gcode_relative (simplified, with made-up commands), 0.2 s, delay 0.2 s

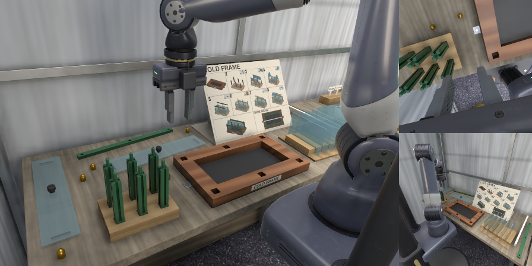R 357 290 247, 0 -1 -100, -1 -100 1, 36. Base. Camera -154 569 504, 74 -49 -46, -53 -85 6

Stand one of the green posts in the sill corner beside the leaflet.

G91 G1 X4.3 Y17.0 Z-22.3
